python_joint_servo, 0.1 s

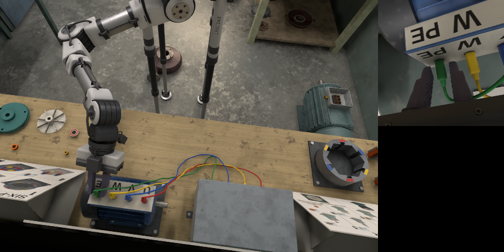R joints 69 77 -83 111 45 -68 50, 855 -134 191, 73 -8 -67, 10 99 0, 25. Torso joints 674. Camera 966 106 854, -46 -2 -89, -12 99 4
arm.servo_j([1.212, 1.348, -1.450, 1.938, 0.792, -1.185, 0.864])
arm.gripper.move(0.025)
torso.move(0.674)

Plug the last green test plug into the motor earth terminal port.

arm.servo_j([1.235, 1.347, -1.445, 1.982, 0.794, -1.206, 0.875])
